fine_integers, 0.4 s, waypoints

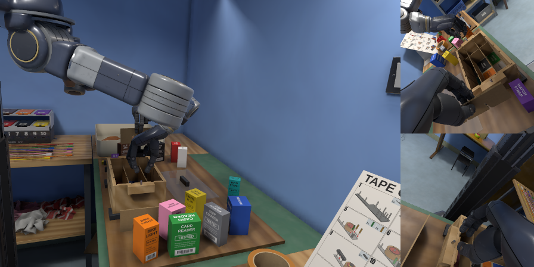R 320 -130 169, -10 -8 -99, -98 16 8, 15, tips 15 32 124, 24 62 126, 7 62 126, -10 40 66, -21 39 59. L 364 218 211, 0 -6 -100, 0 100 -6, 0, tips 15 -40 124, 23 -53 126, 6 -54 125, -11 -43 56, -22 -42 51. Base. Camera 172 -905 462, 38 90 -22, 92 -38 8
31996,-12951,16912,19625,-22879,25,1483,1495,3201,12448,2401,6162,12556,657,6206,12565,-968,3989,6589,-2132,3920,5926,36383,21751,21147,33,-31370,1000,0,1467,-3993,12395,2305,-5294,12566,575,-5372,12452,-1052,-4262,5599,-2196,-4150,5094,0,0,0

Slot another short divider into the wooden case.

31982,-15154,16746,24424,-17416,907,1485,1500,3216,12445,2399,6168,12556,655,6212,12563,-972,3980,6587,-2111,3929,5925,33366,12117,21042,31,-31374,1092,0,1690,-5295,11927,2196,-4656,12242,546,-4836,12180,-1074,-4289,5568,-2155,-4147,5090,4,0,0
